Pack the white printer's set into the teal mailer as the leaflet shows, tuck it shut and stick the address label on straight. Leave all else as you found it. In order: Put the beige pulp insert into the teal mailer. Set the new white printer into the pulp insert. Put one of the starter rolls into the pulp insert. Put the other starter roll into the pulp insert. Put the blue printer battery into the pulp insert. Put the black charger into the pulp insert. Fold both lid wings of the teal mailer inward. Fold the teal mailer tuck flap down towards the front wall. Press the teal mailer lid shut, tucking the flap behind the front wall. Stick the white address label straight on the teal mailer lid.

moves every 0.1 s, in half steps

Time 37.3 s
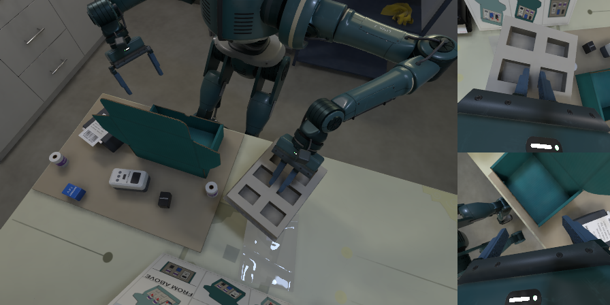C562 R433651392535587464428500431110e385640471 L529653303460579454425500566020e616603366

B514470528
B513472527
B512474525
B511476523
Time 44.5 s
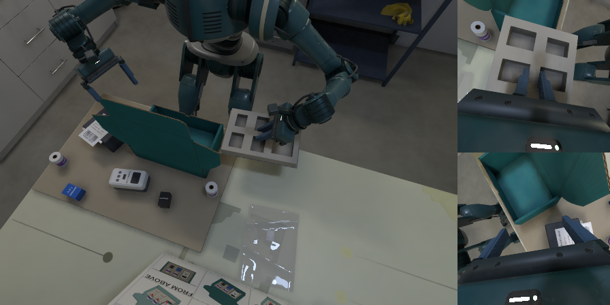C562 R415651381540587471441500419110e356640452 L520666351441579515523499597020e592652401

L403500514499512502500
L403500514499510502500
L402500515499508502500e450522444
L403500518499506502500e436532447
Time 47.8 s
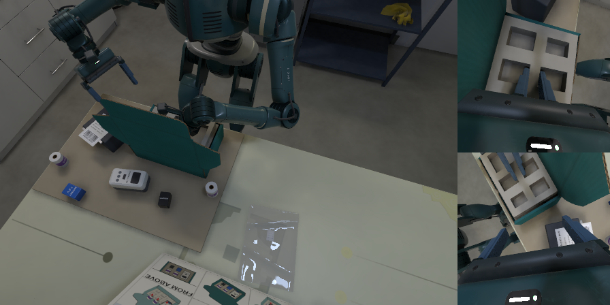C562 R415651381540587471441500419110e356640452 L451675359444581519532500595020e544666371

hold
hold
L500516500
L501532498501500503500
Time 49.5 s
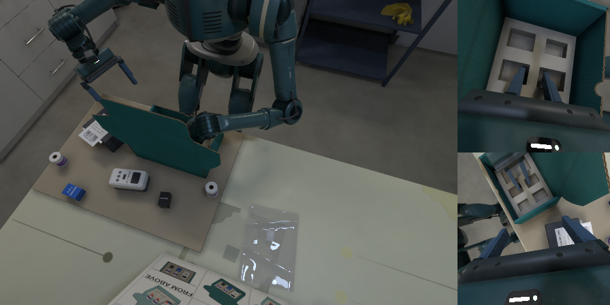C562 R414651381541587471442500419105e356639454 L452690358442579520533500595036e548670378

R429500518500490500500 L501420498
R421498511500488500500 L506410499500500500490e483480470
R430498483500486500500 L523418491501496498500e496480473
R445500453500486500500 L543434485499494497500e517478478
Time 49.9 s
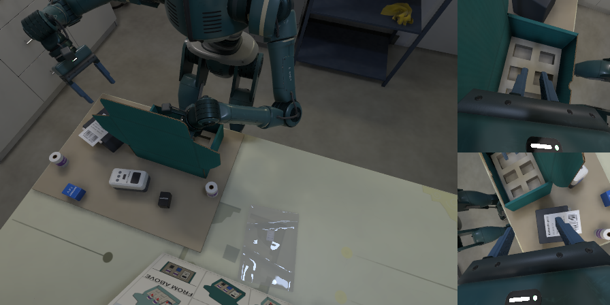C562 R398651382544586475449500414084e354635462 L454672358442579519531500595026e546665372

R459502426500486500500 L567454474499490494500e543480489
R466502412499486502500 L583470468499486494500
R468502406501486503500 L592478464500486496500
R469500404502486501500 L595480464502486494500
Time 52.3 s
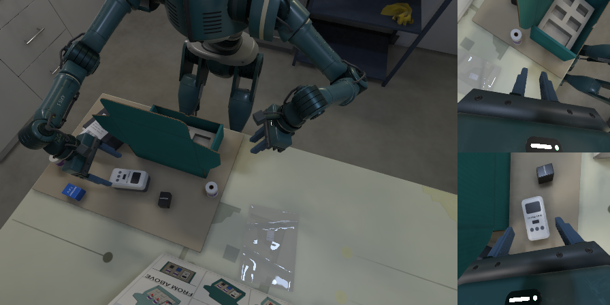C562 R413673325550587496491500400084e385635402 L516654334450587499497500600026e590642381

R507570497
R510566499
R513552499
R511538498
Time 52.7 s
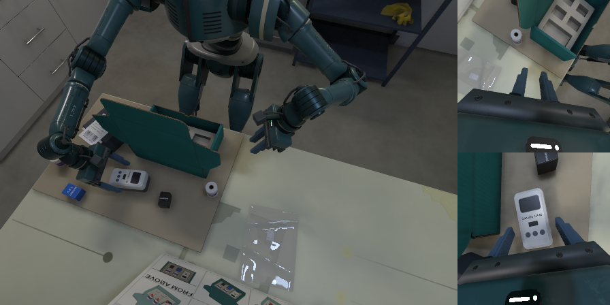C562 R415686324550586496491500400084e388639402 L516654334450587499497500600026e590642381

R508528498
R504516500
hold
hold
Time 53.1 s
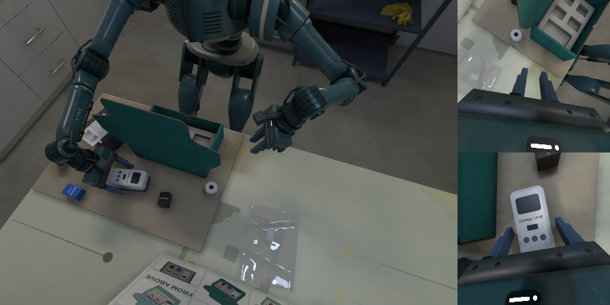C562 R417691324550586496491500400084e390640402 L516654334450587499497500600026e590642381

R500498500500500500464
hold
hold
hold
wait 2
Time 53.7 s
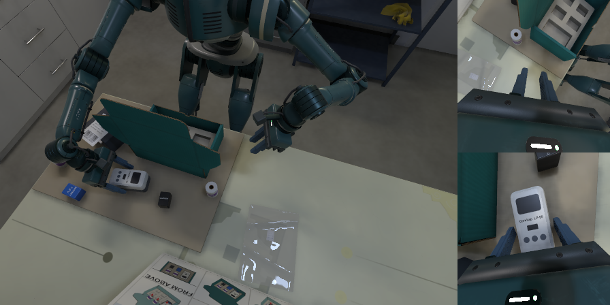C562 R417690324550586496491500400072e390640402 L516654334450587499497500600026e590642381

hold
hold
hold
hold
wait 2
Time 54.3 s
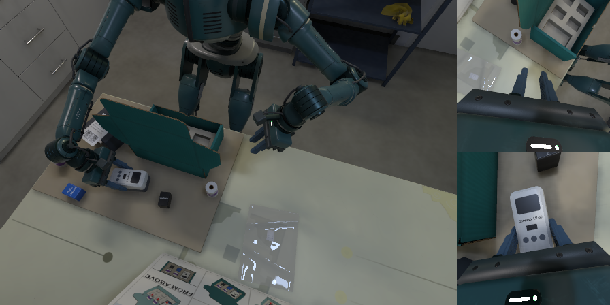C562 R417690324550586496491500400059e390640402 L516654334450587499497500600026e590642381

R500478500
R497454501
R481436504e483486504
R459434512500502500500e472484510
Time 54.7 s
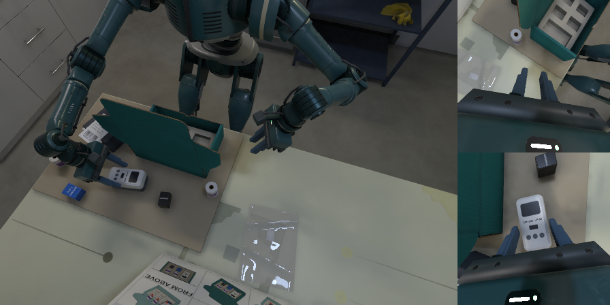C562 R414680325550587495491500400061e387638403 L516654334450587499497500600026e590642381

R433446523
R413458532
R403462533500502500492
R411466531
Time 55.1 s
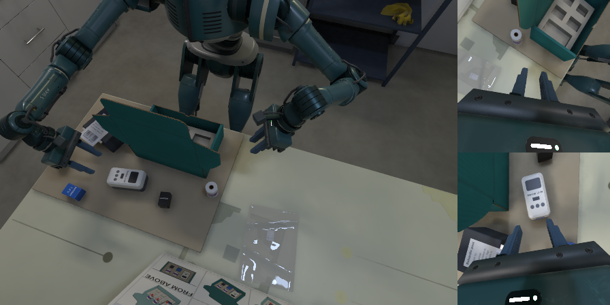C562 R395671331549587494489499401050e377634408 L516654334450587499497500600026e590642381

R450482518
R485494505
hold
R506500499500500500534
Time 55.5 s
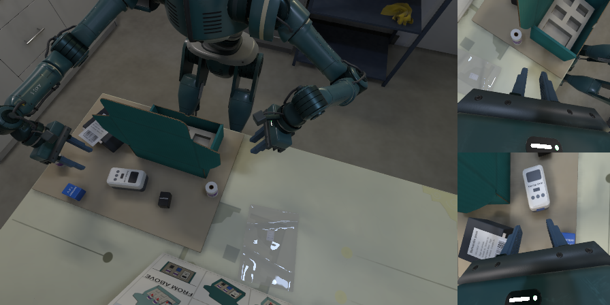C562 R391669333550587494489500401054e375632410 L516654334450587499497500600026e590642381

R535500487
R572500473
R592500464500498500500
R591498466
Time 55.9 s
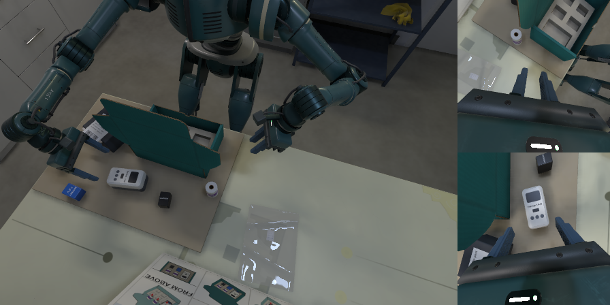C562 R404669328550587495490500401084e380633406 L516654334450587499497500600026e590642381

R559498479
R522500492
hold
hold
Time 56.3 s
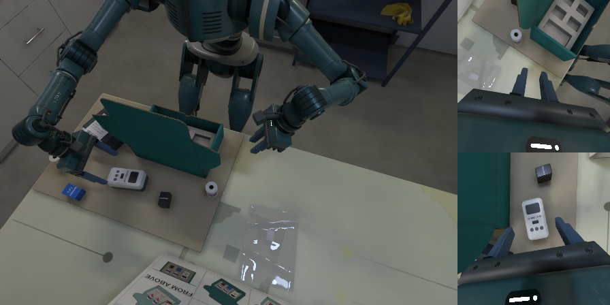C562 R411669325550587495490500401084e383633403 L516654334450587499497500600026e590642381

hold
R500520500
R503544499
R506564499
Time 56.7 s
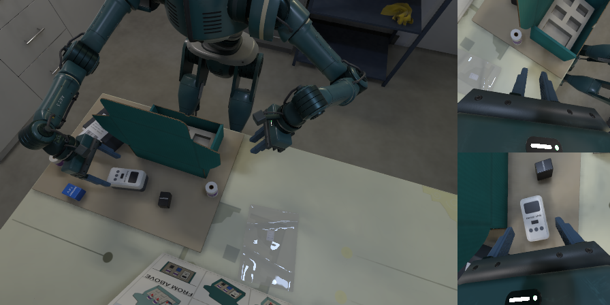C562 R412675325550587495490500401084e384635403 L516654334450587499497500600026e590642381

R506570499
R507564500
R511550498
R513538499
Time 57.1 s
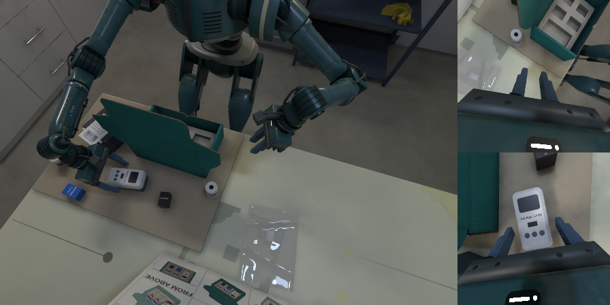C562 R414688325550586495490500400084e387639403 L516654334450587499497500600026e590642381

R510528499
R504514500
hold
R500500500
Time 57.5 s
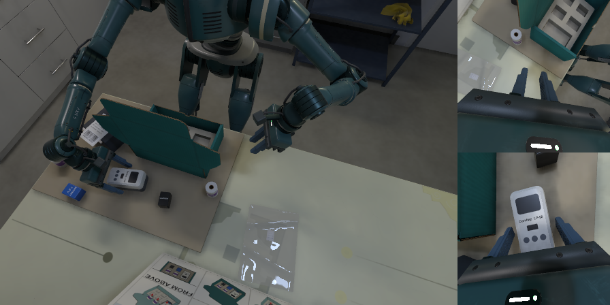C562 R415691325550586495490500400084e388641403 L516654334450587499497500600026e590642381

R500500500502500501464
hold
R500500500
hold
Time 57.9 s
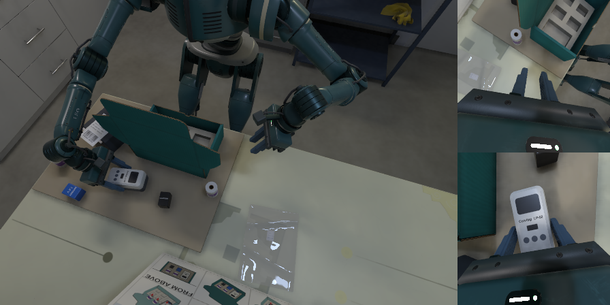C562 R415691325550587495490500400062e388640403 L516654334450587499497500600026e590642381

hold
hold
hold
hold
R500478500
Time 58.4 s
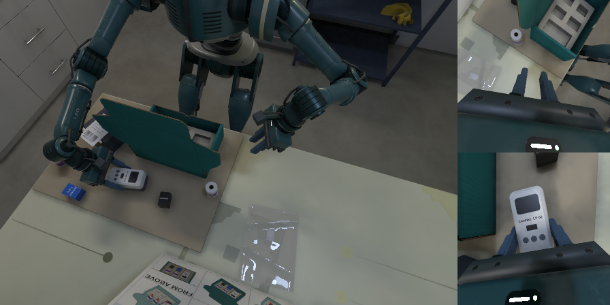C562 R415691325550587495490500400059e388640403 L516654334450587499497500600026e590642381

R497454501
R481434504498500499500
R461432513
R434442522e466486519
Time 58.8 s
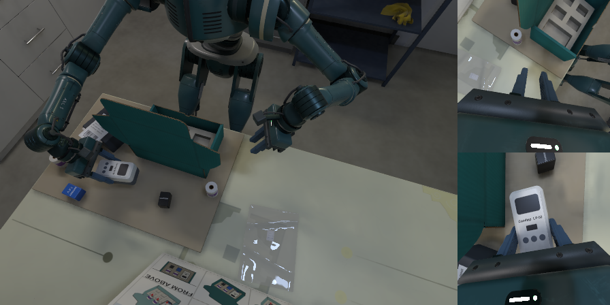C562 R409678327550587495490500400059e383637404 L516654334450587499497500600026e590642381

R415454529500502500500e460486524
R406460532
R403460533501502498500
R406462535501502498500
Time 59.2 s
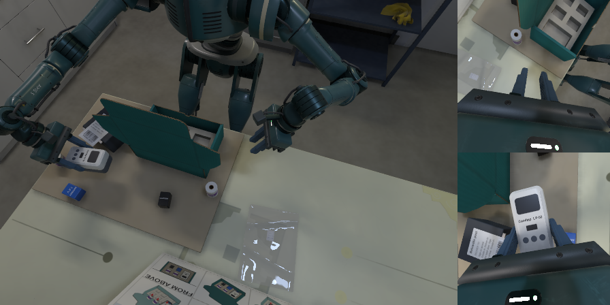C562 R388669333550586494488500401059e375632410 L516654334450587499497500600026e590642381

R412462536500504500500
R427466546500504500500
R447472556500506500500
R469480566500508500500
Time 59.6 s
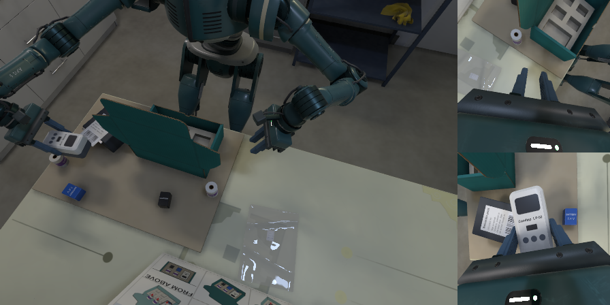C562 R374663344549587492484500401059e366630418 L516654334450587499497500600026e590642381

R489486576500508500500
R510490587500510500500e453514603
R525496597500512500500
R535498601501512498500
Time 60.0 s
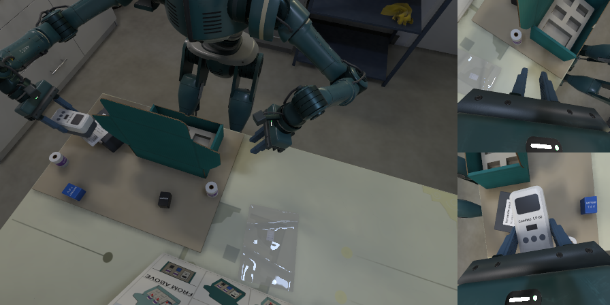C562 R376661364548587488476499403059e356633440 L516654334450587499497500600026e590642381

R537498598501512498500
R542498586501516498500
R549498572499520497500
R561498549499526497500
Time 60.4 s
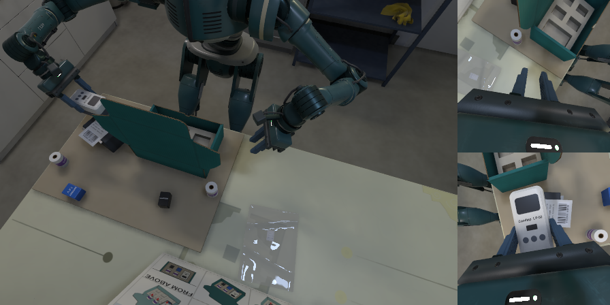C562 R386661382546587481463500407059e352630463 L516654334450587499497500600026e590642381

R571500527501532498500
R580500502500538500500
R590500482498544499500
R596500469499546497500
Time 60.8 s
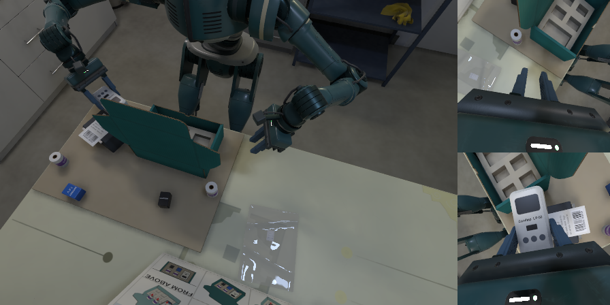C562 R404662381538587469437499422059e352630467 L516654334450587499497500600026e590642381

R599500464501548498500
R600500460501550498500
R600498460499552497500
R599498461499552497500
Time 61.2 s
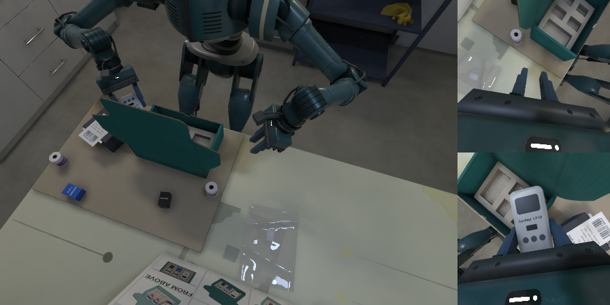C562 R426662373524587457413500451059e359642446 L516654334450587499497500600026e590642381

R598498463498550499500
R598500463500550500500
R599498464501550498500e595506375
R599498464499550497500e592472379
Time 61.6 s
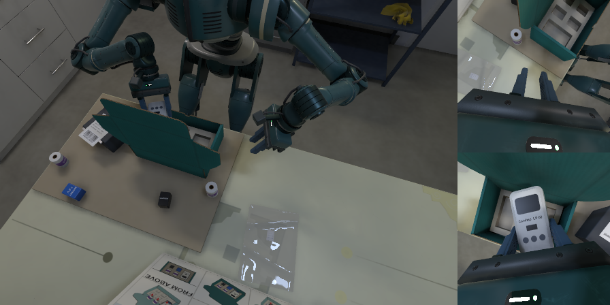C562 R447661365507587451401500486059e377649419 L516654334450587499497500600026e590642381

R598498466498550499500e593452386
R597498467500550500500e600444396
R594500468499548497500e600440415
R576516475500538496500e579452444
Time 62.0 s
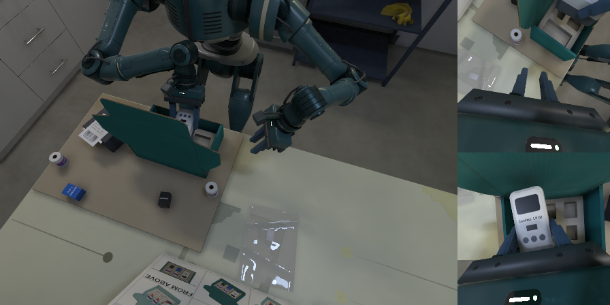C562 R467662357489587451403500523059e399637396 L516654334450587499497500600026e590642381

R554532483502528494500e548466469
R527552491501514491500e512480489
R508566498500504488500e484490502
R499564502500500488500e477506509
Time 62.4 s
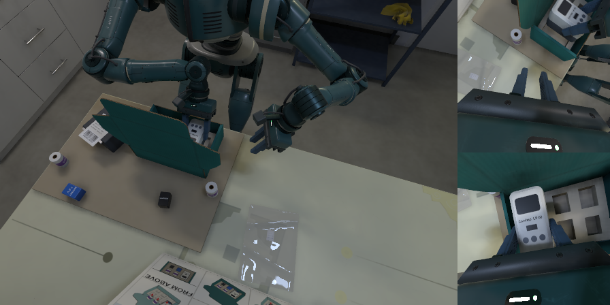C562 R472674356489588453405505532059e404632392 L516654334450587499497500600026e590642381

R499550502501500491500
R499526502
hold
hold
R500506500
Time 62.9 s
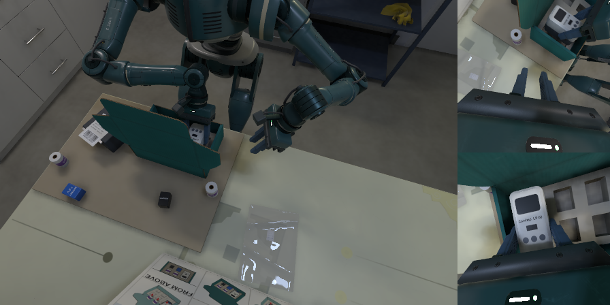C562 R472679356492588454406508532059e402635394 L516654334450587499497500600026e590642381

R498512499
R498512499501500498500
R498510499
R500508500
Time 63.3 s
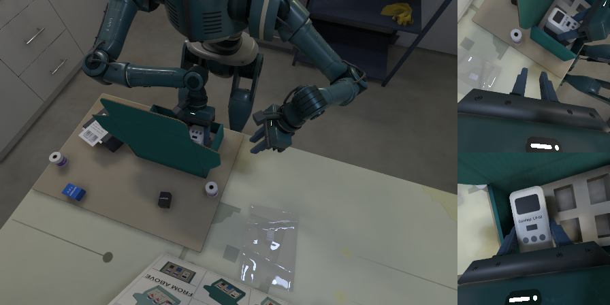C562 R472682356493589454406509532059e401636394 L516654334450587499497500600026e590642381

R500506500
R497506498
R492506497
R496506500499498502500
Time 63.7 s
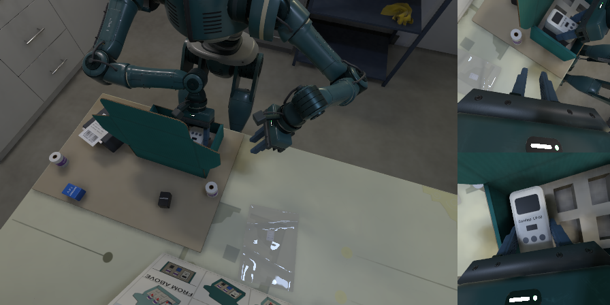C562 R471683355493589454406509532059e401637395 L516654334450587499497500600026e590642381

R500508500500498504500
R504512500499500509500
R504516500498502511500
R503516502496500509500
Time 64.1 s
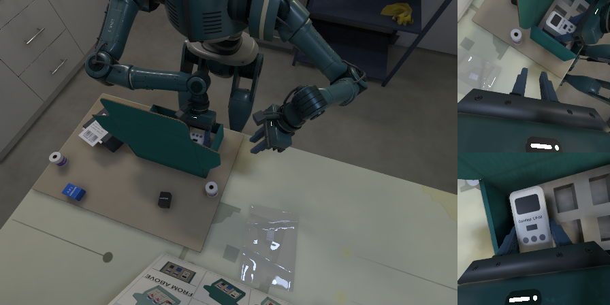C562 R472686355489588454405504531059e403637394 L516654334450587499497500600026e590642381

R503514502497500508510
R502508501500500504500
hold
hold
hold
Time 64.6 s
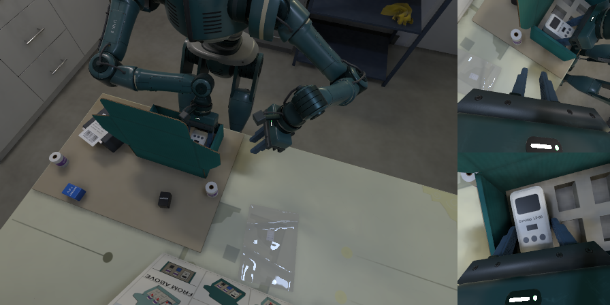C562 R472688355485587452405501531069e405638394 L516654334450587499497500600026e590642381

hold
R500478500 L497500493502488497536
R500452500e498460484 L494500487505474492500
R500430500e495438478 L492500483509462487500
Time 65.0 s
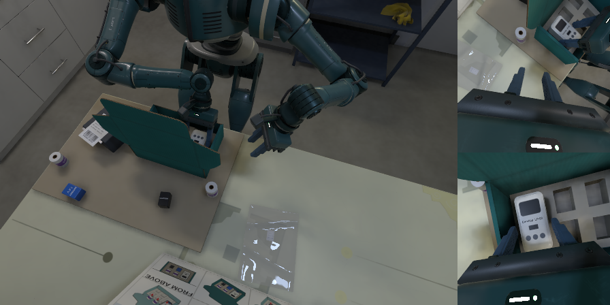C562 R472681355485587452405500531069e405634392 L515654332454589495485498599041e589641380

R496420500500498500460e489442484 L491502480510454485500
R481426504500490500460 L490502479511450483500
R461440508500482500460 L490500479511450483500e482476462
R437460512500474500468 L490500479511450483500e486466462
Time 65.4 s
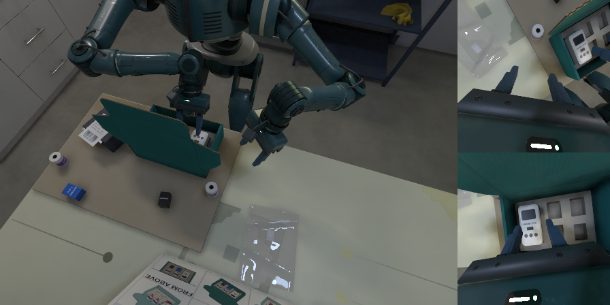C562 R468668357488587451403500524049e399624391 L513654328467594489454494588062e585639372

R420474513500466500500 L492500478511450483500e483468463
R411484516500462500500 L491502480513450484500e477470462
R407486519500462500500 L490502482513450484500e474470462
R409486520500460500500 L492500483511452483500e470472462
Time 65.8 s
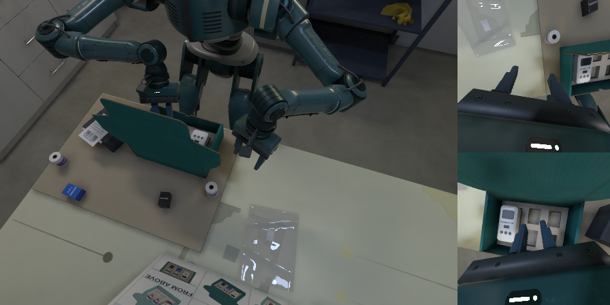C562 R447663361504587450400501494026e374619405 L511655323485598489421495561062e580632364

R409484520500460500500 L492500483511452486500e468474465
R406486520499460502500 L489500484515450488500e468474468
R406486520499460502500 L489500484515450491500e472466470
R406486520500460500500 L488500485515450491500e474468474
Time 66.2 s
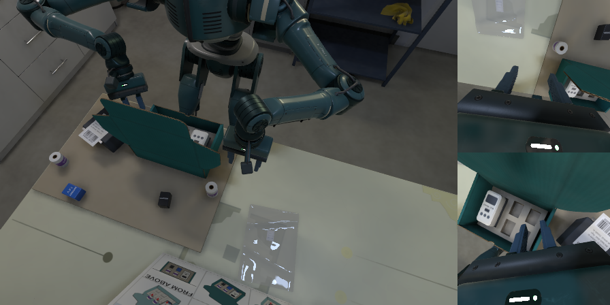C562 R427660365518587453407500464026e355614430 L509655320497600497404498527062e573625357

R406484520500460500500 L488500485518452495500e476468478
R406486520499460502500 L489502488518452497500e480472483
R407488523501460503500 L488504492519450500500e487472487
R407486523501460503500 L486508496518450502500e491478492
